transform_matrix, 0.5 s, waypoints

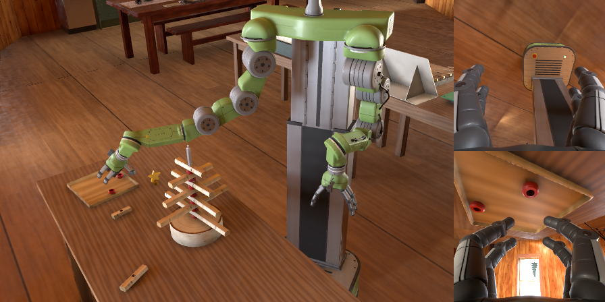R 421 -769 93, 3 -64 -77, 100 5 0, 41, tips 18 -29 146, 18 29 146, -18 29 147, -18 -29 147. L 252 171 90, 0 0 -100, 0 -100 0, 126, tips 18 74 147, 18 -74 147, -18 -74 147, -18 74 147. Base. Camera 1675 535 1131, -76 -43 -48, -46 88 -6
right matrix: -0.039 0.999 0.033 0.421 0.766 0.051 -0.641 -0.769 -0.641 0.001 -0.767 0.093; gripper: 0.041; thumb: 0.018 -0.029 0.146; index: 0.018 0.029 0.146; middle: -0.018 0.029 0.147; ring: -0.018 -0.029 0.147
left matrix: 1.000 0.000 -0.002 0.252 0.000 -1.000 0.001 0.171 -0.002 -0.001 -1.000 0.090; gripper: 0.126; thumb: 0.018 0.074 0.147; index: 0.018 -0.074 0.147; middle: -0.018 -0.074 0.147; ring: -0.018 0.074 0.147
base: 0.000 0.000 0.000

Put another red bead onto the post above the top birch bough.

right matrix: -0.033 0.999 0.028 0.425 0.767 0.043 -0.640 -0.773 -0.641 0.000 -0.767 0.030; ring: -0.018 -0.028 0.147
left matrix: 1.000 0.000 -0.001 0.252 0.000 -1.000 0.000 0.171 -0.001 0.000 -1.000 0.090
